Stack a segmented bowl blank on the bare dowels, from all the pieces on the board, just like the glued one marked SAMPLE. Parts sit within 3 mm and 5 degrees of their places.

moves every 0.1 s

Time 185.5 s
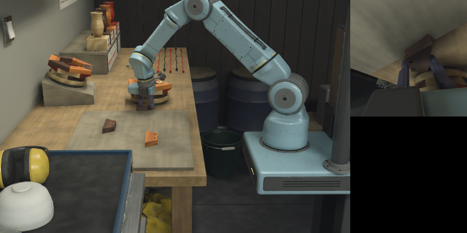C520 R479649678513598513409506542038e525545638

hold
hold
hold
hold
R500493500
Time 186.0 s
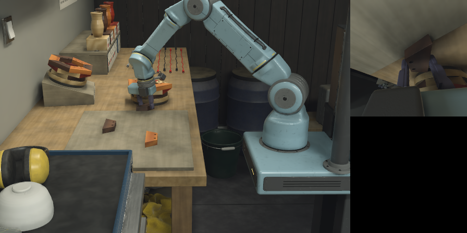C520 R479649678513598513410506542037e525545638

R500483500
R500469500
R500458500
R500457500
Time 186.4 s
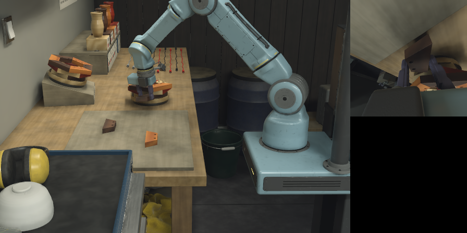C520 R479636678513598513409506542037e530539636

R500463502
R497472511501501500500
R495479522503504501500
R491487538506510500500
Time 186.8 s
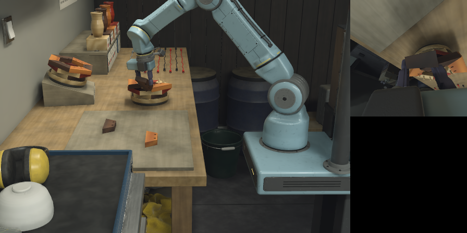C520 R478624681513598511411507544038e533537637

R490492552508515499500
R490496559509517499500
R491498562510519499500
R491502553508517498500
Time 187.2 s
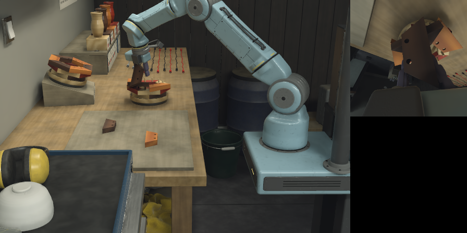C520 R474622700517597516421503562037e526548645

R490504549506516497500
R492508543505513498500
R493511536504509499500
R496512525502506499500
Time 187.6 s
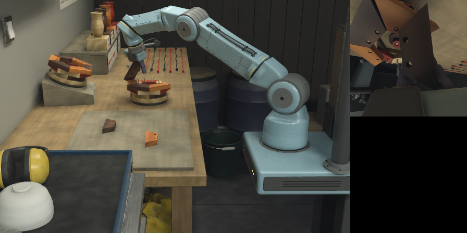C520 R470624722524595521438499578036e518567657

R498513513
R499509505
hold
hold
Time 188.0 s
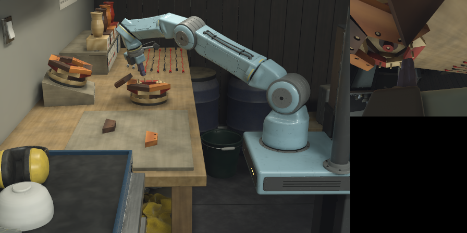C520 R469628725525595520440499580000e517573660

hold
R500500500
hold
hold
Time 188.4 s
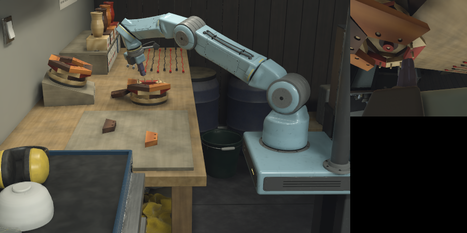C520 R469628725525595520440499580000e517573660

hold
hold
hold
hold
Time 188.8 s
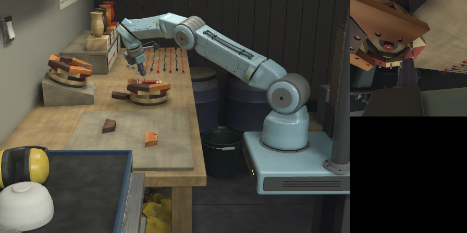C520 R469628725525595520440499580000e517573660

R499496495500500500540
R497491487500499500540
R494489472499496501540
R492491459498492502540
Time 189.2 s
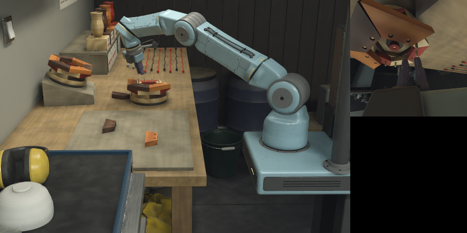C520 R468625719524595520438499578018e517567656

R491493451497488503530
R490496447496486504500
R490497447496484504500
R489498447496484503500
